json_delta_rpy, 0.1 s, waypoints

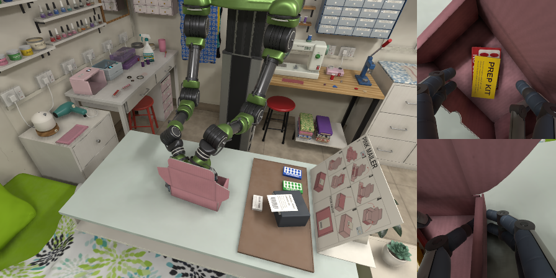R 741 2 332, 71 10 -70, 13 -99 0, 6, tips 0 -16 144, 12 7 147, -12 7 145. L 693 117 366, 8 10 -99, 75 -66 0, 94, tips 0 56 146, 12 -56 147, -12 -55 147. Base. Camera 1283 421 1156, -70 -33 -63, -43 90 2

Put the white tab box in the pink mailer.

{"right": {"position": {"x": 0.6, "y": 0.1, "z": -2.7}, "rotation": {"roll": 0.1, "pitch": 0.0, "yaw": 0.3}, "grip": 0.00, "thumb": {"thumb_x": 0.0, "thumb_y": 4.5, "thumb_z": -1.4}, "index": {"index_x": 0.0, "index_y": -5.5, "index_z": -2.7}, "middle": {"middle_x": 0.0, "middle_y": -1.6, "middle_z": -1.3}}, "left": {"position": {"x": -10.1, "y": 44.9, "z": 48.0}, "rotation": {"roll": -1.0, "pitch": 1.2, "yaw": 7.3}, "thumb": {"thumb_x": 0.0, "thumb_y": 0.8, "thumb_z": -0.2}, "index": {"index_x": 0.0, "index_y": -0.4, "index_z": -0.6}, "middle": {"middle_x": 0.0, "middle_y": -0.4, "middle_z": -0.2}}, "base": {"forward": 0.0, "left": -0.3, "turn_left": 0.0}}
